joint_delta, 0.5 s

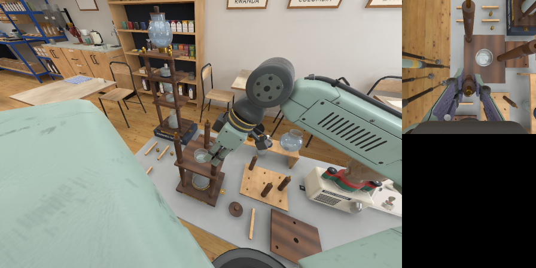R joints 36 103 -51 132 130 -88 -8, 415 227 298, -15 31 -94, 91 42 -1, 20. Torso joints 618. Base. Head 48 42. Camera 212 62 615, 50 55 -67, 74 -67 0

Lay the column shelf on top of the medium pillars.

R499503499501498499501515 B500500500 E499500
